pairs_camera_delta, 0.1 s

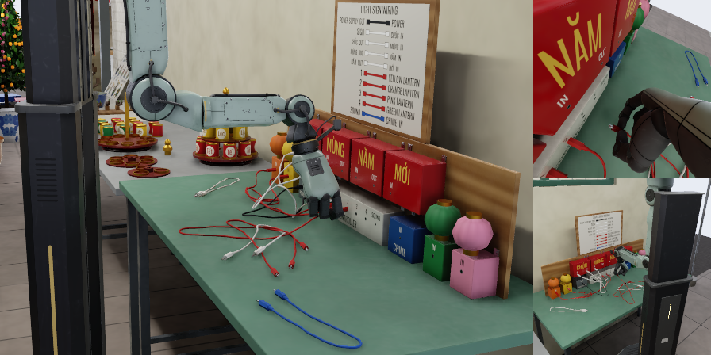R 141 90 1755, 7 79 62, 30 57 -76, 0, tips 23 43 129, 29 65 131, 8 53 81, -13 50 72. Base. Camera 546, 2 -97 -23

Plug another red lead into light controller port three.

position x=+27 y=+6 z=+16 rotation rx=+2.1 ry=-2.4 rz=-0.4 thumb thumb_x=+1 thumb_y=+14 thumb_z=-7 index index_x=-2 index_y=-12 index_z=-7 middle middle_x=+0 middle_y=+0 middle_z=-1 ring ring_x=+0 ring_y=+1 ring_z=-1 | base forward=+0 left=+0 turn_left=+0.0
